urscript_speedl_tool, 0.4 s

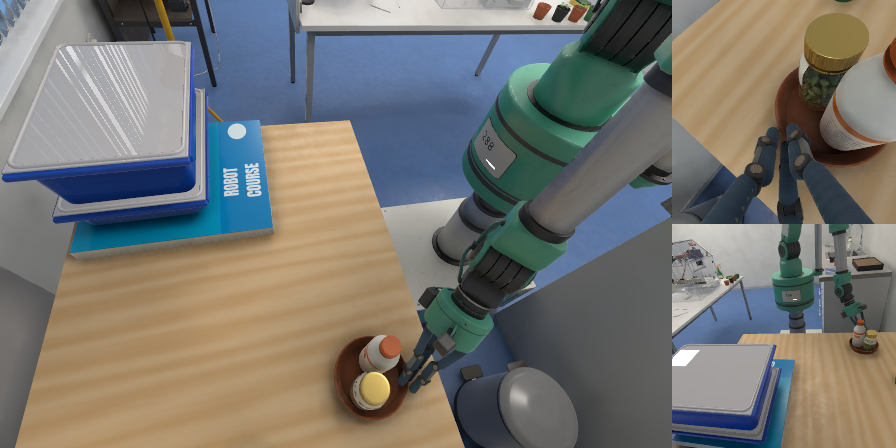R 210 660 69, -34 79 -50, -94 -34 11, 14. Camera 690, 8 84 54, 100 -10 0

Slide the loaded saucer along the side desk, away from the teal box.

speedl(in_tool([-0.002, 0.001, -0.001, -0.02, 0.01, 0.01]), a=5)
rq_move(207)
